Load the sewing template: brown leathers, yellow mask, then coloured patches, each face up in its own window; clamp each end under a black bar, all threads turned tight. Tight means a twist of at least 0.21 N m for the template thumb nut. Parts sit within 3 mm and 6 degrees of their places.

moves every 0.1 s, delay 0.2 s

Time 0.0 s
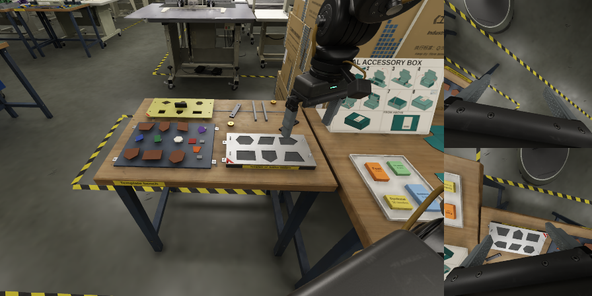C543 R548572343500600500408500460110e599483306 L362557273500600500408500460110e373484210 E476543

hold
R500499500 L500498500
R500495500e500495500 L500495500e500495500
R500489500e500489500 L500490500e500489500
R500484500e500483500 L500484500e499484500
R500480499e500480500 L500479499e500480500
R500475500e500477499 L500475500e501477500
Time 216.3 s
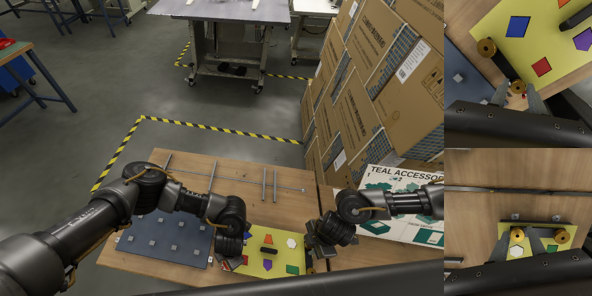C551 R578696292500600500521500402037e633594292 L503696283500600500562500422037e450607305 E494552

R500500500500436500500 L500500500500436500500e500500500
R499500499500436500500 L500500500500436500500e500501500
R499500500500436500500 L500499500500436500500e501500500
R500500500500436500500 L500499500500436500500e501500500
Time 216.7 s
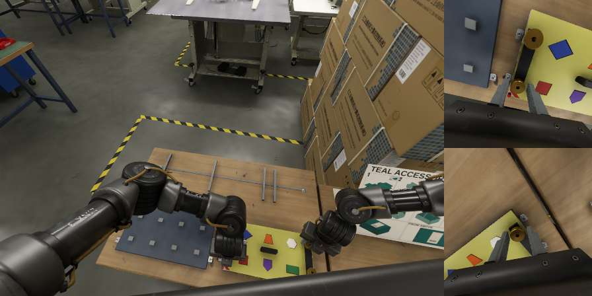C551 R578696292500600500589500454037e632592294 L503696283500600500600500498037e450607305 E494552

R500500500500436500500 L500500500500436500500e500501499
R500500500500436500500 L500500500500436500500e501499500
R500500500500436500500 L499500500500436500500e502497501
R500500500500436500500 L500500500500436500500e500500500
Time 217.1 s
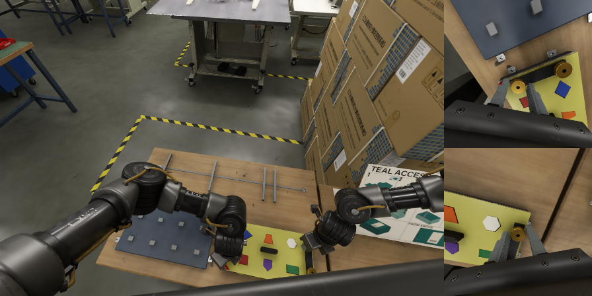C551 R578696292500600500592500539037e631590297 L504696284500600500565500576037e450607305 E494552

R499500500500436500500 L500500500500436500500e500501500
R499499500500436500500 L499500500500436500500e501500500
R500499499500436500500 L500500500500436500500e500501499
R500500499500437500500 L500500499500437500500
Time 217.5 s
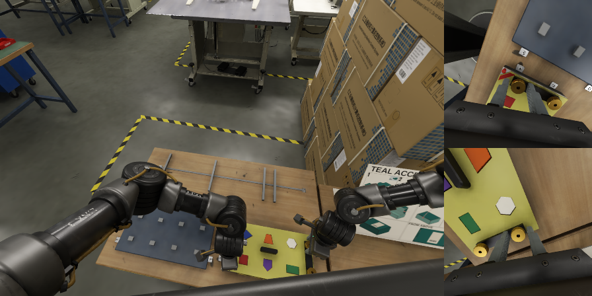C551 R578696292500600500527500596037e629589300 L503696284500600500481500598037e450607305 E494552

R500500499500436500500 L500500499500436500500e496507495
R500500501500450500500 L499500500500450500500e499501499
R500500500499473500500 L499500501500473500500
R500500500499492500500 L500500500500492500500
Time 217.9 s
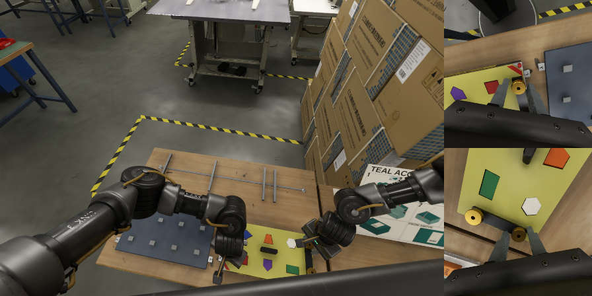C551 R578696292500600500444500583037e628587303 L504696283500600500413500549037e449609304 E494552

R500500500500499500500
hold
hold
R500499500500500500477 L499500500500500500477
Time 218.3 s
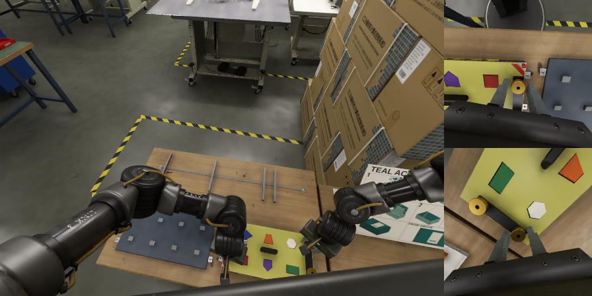C551 R578696292500600500432500574037e627586303 L503696283500600500407500536037e449609304 E494552

hold
hold
L500500500
R500500499500504500500 L500500500500504500500
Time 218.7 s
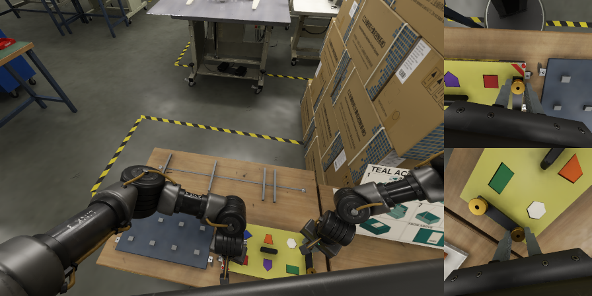C551 R578696292500600500432500574027e628586303 L503696283500600500407500536027e449609304 E494552

R500500499500525500500 L500500500500525500500
R500500499500548500500e503503496 L500500500500547500500e508486509
R500500499500561500500 L500500500500560500500
R501500499500563500500 L500500500500564500500
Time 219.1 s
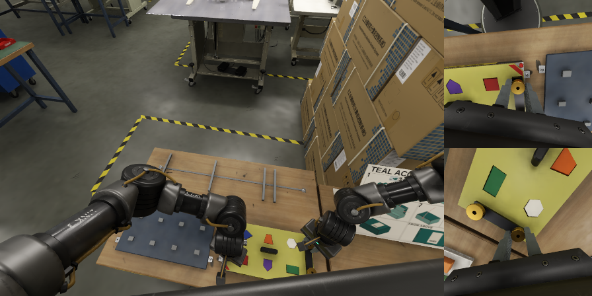C551 R578696292500600500450500587026e628587303 L503696284500600500417500555026e450608304 E494552

R501500499500564500500 L500500499500565500500e508488506
R501500499500564500500 L500500500500564500500e505493503
R501500499500564500500 L500500499500563500500e503497501
R501500498500563500500 L500500499500563500500e500501499
